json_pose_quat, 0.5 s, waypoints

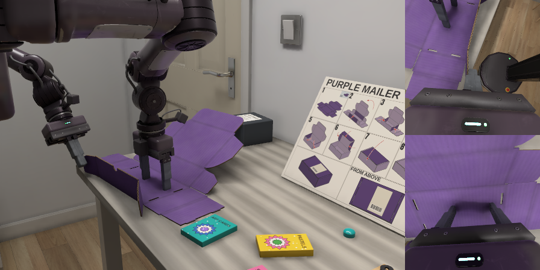R 458 -22 855, 3 0 -100, -2 -100 0, 80. L 351 166 879, 7 -58 -81, -99 -11 -1, 0. Base. Camera -92 -834 1269, 63 72 -30, 75 -66 -2
{"right": {"position": [0.458, -0.022, 0.855], "rotation": [0.000, 1.000, -0.010, 0.015], "gripper": 0.080}, "left": {"position": [0.351, 0.166, 0.879], "rotation": [0.203, 0.708, -0.635, 0.233], "gripper": 0.000}, "base": [0.000, 0.000, 0.000]}

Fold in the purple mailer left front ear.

{"right": {"position": [0.457, -0.023, 0.844], "rotation": [0.000, 1.000, -0.004, 0.015]}, "left": {"position": [0.405, 0.161, 0.883], "rotation": [0.231, 0.697, -0.627, 0.260]}, "base": [0.000, 0.000, -0.001]}
